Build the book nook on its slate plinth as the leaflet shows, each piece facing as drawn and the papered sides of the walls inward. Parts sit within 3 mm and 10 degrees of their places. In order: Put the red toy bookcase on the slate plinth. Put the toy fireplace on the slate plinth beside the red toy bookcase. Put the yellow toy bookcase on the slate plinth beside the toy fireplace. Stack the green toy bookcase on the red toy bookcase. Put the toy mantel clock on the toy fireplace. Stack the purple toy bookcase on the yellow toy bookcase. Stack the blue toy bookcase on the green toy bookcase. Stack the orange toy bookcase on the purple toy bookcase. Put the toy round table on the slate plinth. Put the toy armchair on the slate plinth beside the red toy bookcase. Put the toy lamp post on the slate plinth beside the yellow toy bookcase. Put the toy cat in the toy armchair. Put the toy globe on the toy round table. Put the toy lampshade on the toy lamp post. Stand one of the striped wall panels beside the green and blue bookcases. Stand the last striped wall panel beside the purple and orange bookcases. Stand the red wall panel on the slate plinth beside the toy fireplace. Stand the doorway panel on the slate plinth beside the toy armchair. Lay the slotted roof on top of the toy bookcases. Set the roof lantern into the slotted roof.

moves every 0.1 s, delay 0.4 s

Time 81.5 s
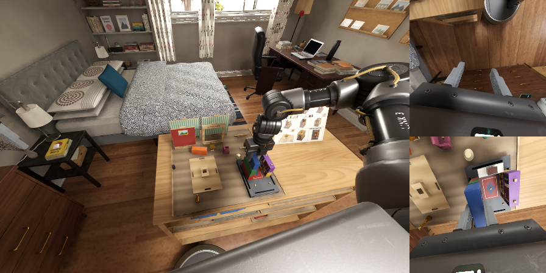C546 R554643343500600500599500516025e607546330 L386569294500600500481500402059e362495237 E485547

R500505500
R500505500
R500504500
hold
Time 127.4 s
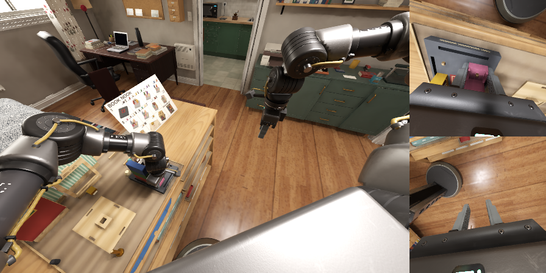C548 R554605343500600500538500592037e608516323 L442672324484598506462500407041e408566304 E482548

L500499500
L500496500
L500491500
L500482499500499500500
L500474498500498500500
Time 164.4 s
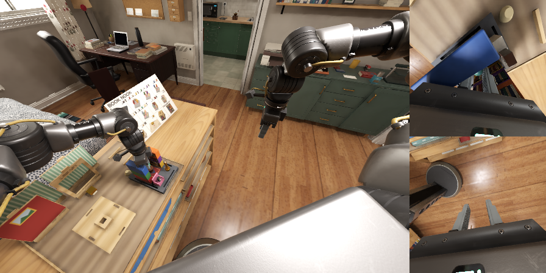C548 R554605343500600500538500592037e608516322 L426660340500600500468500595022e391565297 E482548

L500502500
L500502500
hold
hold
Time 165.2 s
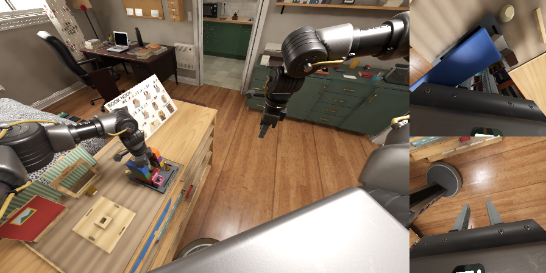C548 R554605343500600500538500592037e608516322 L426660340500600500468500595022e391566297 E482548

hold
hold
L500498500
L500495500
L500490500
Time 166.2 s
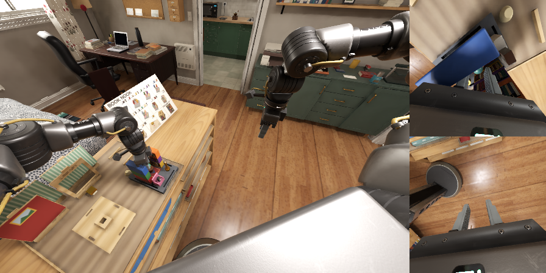C548 R554605343500600500538500592037e608516322 L426658340500600500468500595031e391565297 E482548

L500477500e498481499
L499477500500501500504e499475499
L494474499500504500500e497474497
L489471500500509500512e493474494
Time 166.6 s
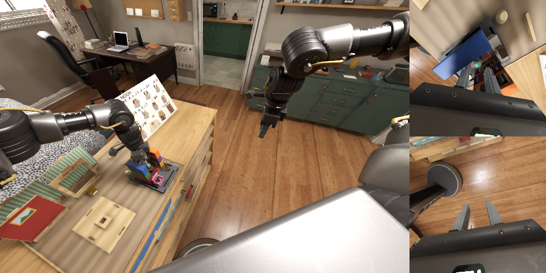C548 R554605343500600500538500592037e608516322 L426649340500600500468500595031e390557297 E482548

L478473499499518500500e487477490
L469477500500525500508e485478488
L461491500500529500500
L460510499500531500500
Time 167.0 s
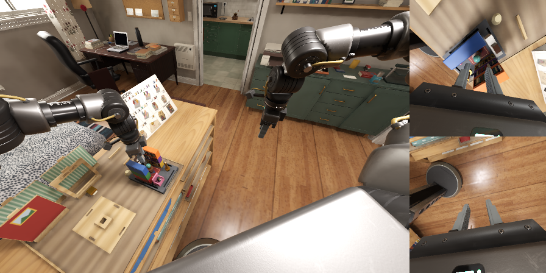C548 R554605343500600500538500592037e608516322 L424640340500600500471500596041e389548297 E482548

L464532499499528500500
L469547500500525500500
L473557500500522500500
L475558499500520500500
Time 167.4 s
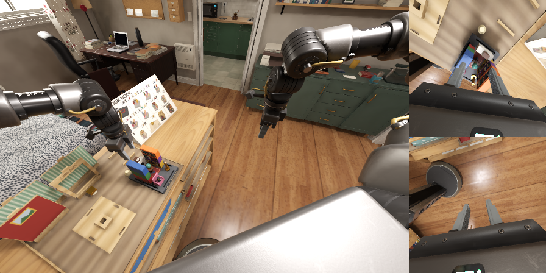C548 R554605343500600500538500592037e608516323 L412633340500600500506500600053e383540292 E482548

L480551499501516500500
L485541500501512500500
L491527500501507501500e501524500
L496516500501504501500e501515501
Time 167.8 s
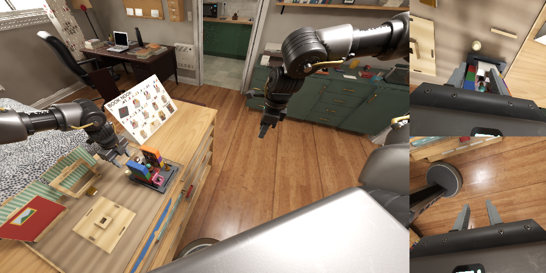C548 R554605343500600500538500592037e608516322 L400652340500600499539501592053e379549291 E482548

L499507500
hold
hold
hold
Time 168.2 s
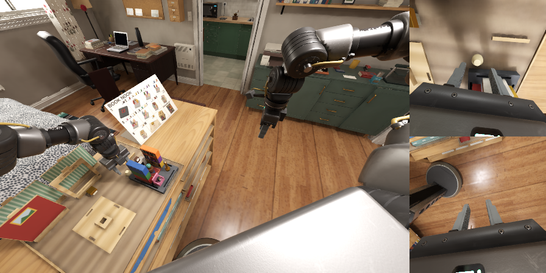C548 R554605343500600500538500592037e608516322 L394667340500600500553500585053e380561291 E482548

hold
L499502500
L499506499
L500512499
L500517499
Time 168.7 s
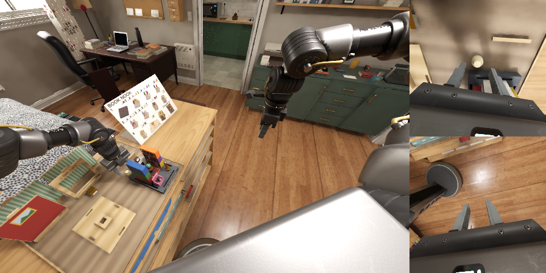C548 R554605343500600500538500592037e608516322 L394668340500600500553500585053e380562291 E482548

L500519500
L499519500
L500514500
L500510499
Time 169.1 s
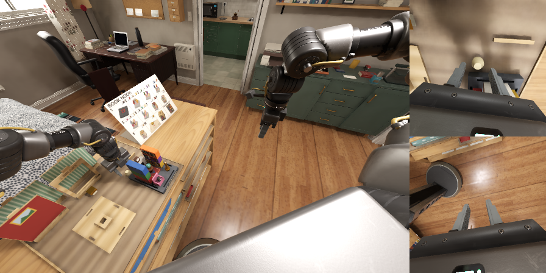C548 R554605343500600500538500592037e608516322 L394672340500600500553500585053e381565292 E482548

L500504500
hold
hold
L500500500500500500460
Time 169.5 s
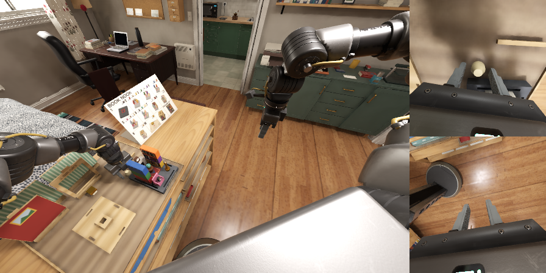C548 R554605343500600500538500592037e608516322 L394678339500600500553500585053e383570292 E482548

L500500500500500500460
L500500500499500500460
L500500500500500500463
hold
hold
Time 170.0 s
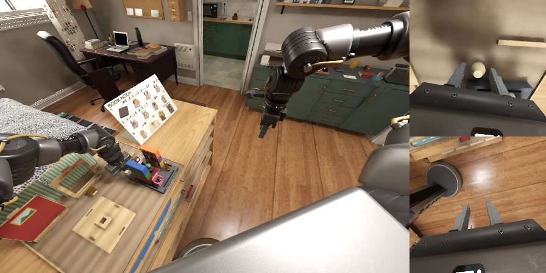C548 R554605343500600500538500592037e608516322 L394679339500600500553500585037e383571292 E482548

hold
hold
L500496500
L500491500
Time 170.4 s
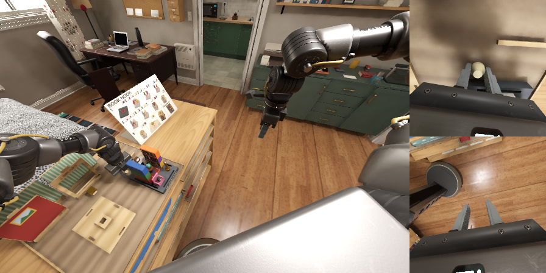C548 R554605343500600500538500592037e608516322 L394679340500600500553500585030e383571292 E482548

L500481500
L500471499
L501458500499501499500
L504450500499504499500
L510446501499510500500
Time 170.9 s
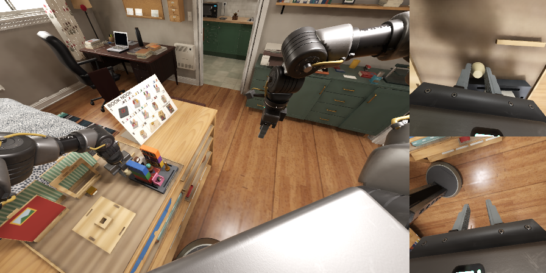C548 R554605343500600500538500592037e608516322 L394677339500600500553500585030e382569292 E482548

L516447500500518500500e502456500
L526449501500528500500e510456504
L533451502499536500500
L537452503499541500500
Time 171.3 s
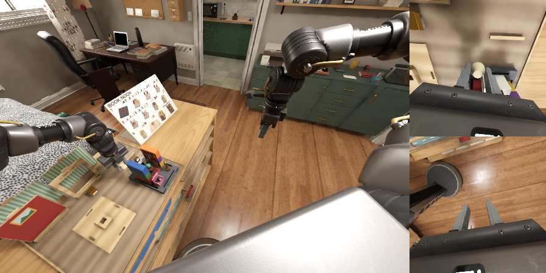C548 R554605343500600500538500592037e608516322 L395659340500600500556500583030e379558290 E482548

L538455503500543500500
L538460503500543500500
L538468502499542500500
L538482502499542499500
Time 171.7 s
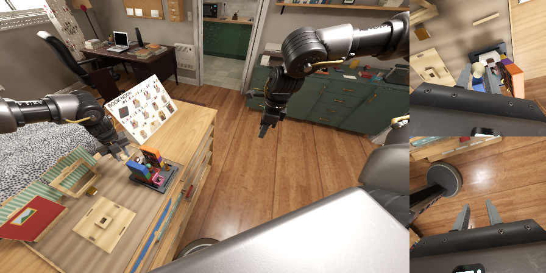C548 R554605343500600500538500592037e608516322 L405639340500600500585500553030e381541291 E482548

L538494502500543499500
L537507502500543499500e530494511
L538513503500543500500e530503513
L537517503500541500500e527512514
